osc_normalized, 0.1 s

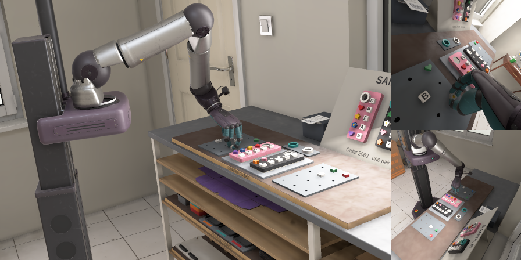R 500 137 39, 0 0 -100, 61 -79 0, 10, tips 15 33 124, 24 58 126, 6 59 125, -10 41 58, -21 40 53. Base. Camera 145 -1604 639, 12 95 -29, 98 -16 -10

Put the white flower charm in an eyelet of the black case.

[0.005, -0.008, 0.037, 0.000, 0.000, 0.000, 1.00, 0.000, 0.000, 0.000, 0.000, 0.000, 0.000, 0.000, 0.000, 0.000, -0.006, 0.004, -0.003, 0.000, 0.000, 0.000, 0.000, 0.000, 0.000]
